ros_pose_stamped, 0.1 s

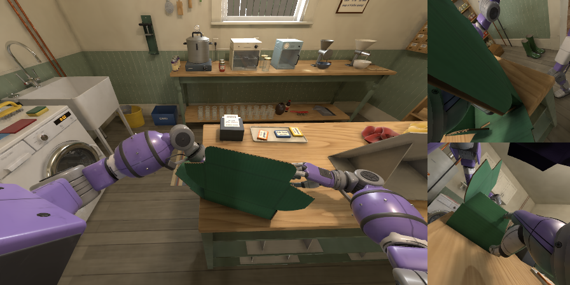R 501 -117 924, -4 73 -68, -7 68 73, 41, tips 21 32 125, 25 133 109, 6 43 75, -12 69 122. L 396 125 915, 1 0 -100, -4 100 0, 0, tips 12 -38 124, 17 -49 124, 6 -45 63, -10 -43 56. Base. Head 20 42. Camera 137 29 1379, 69 26 -67, 35 -94 0
right_pose: {position: {x: 0.5012, y: -0.1167, z: 0.9239}, orientation: {x: 0.040, y: -0.916, z: -0.399, w: 0.002}}
right_gripper: {position: 0.0412}
right_thumb: {thumb_x: 0.0207, thumb_y: 0.0318, thumb_z: 0.1250}
right_index: {index_x: 0.0251, index_y: 0.1327, index_z: 0.1085}
right_middle: {middle_x: 0.0061, middle_y: 0.0433, middle_z: 0.0745}
right_ring: {ring_x: -0.0122, ring_y: 0.0685, ring_z: 0.1219}
left_pose: {position: {x: 0.3963, y: 0.1246, z: 0.9146}, orientation: {x: -0.021, y: 1.000, z: 0.000, w: 0.003}}
left_gripper: {position: 0.0000}
left_thumb: {thumb_x: 0.0123, thumb_y: -0.0378, thumb_z: 0.1236}
left_index: {index_x: 0.0171, index_y: -0.0485, index_z: 0.1245}
left_middle: {middle_x: 0.0064, middle_y: -0.0447, middle_z: 0.0631}
left_ring: {ring_x: -0.0099, ring_y: -0.0429, ring_z: 0.0556}
base: {forward: 0.0000, left: 0.0000, turn_left: 0.000}
head: {pan: 0.355, tilt: 0.738}

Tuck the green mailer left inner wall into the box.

right_pose: {position: {x: 0.5031, y: -0.1191, z: 0.9237}, orientation: {x: 0.040, y: -0.917, z: -0.398, w: 0.003}}
right_gripper: {position: 0.0386}
right_thumb: {thumb_x: 0.0208, thumb_y: 0.0318, thumb_z: 0.1246}
right_index: {index_x: 0.0242, index_y: 0.1267, index_z: 0.1135}
right_middle: {middle_x: 0.0061, middle_y: 0.0433, middle_z: 0.0746}
right_ring: {ring_x: -0.0122, ring_y: 0.0676, ring_z: 0.1217}
left_pose: {position: {x: 0.3959, y: 0.1257, z: 0.9060}, orientation: {x: -0.023, y: 1.000, z: 0.001, w: 0.000}}
left_gripper: {position: 0.0005}
left_thumb: {thumb_x: 0.0178, thumb_y: -0.0584, thumb_z: 0.1157}
left_index: {index_x: 0.0207, index_y: -0.0308, index_z: 0.1160}
left_middle: {middle_x: 0.0064, middle_y: -0.0448, middle_z: 0.0631}
left_ring: {ring_x: -0.0099, ring_y: -0.0430, ring_z: 0.0555}
base: {forward: 0.0000, left: -0.0001, turn_left: 0.000}
head: {pan: 0.357, tilt: 0.737}
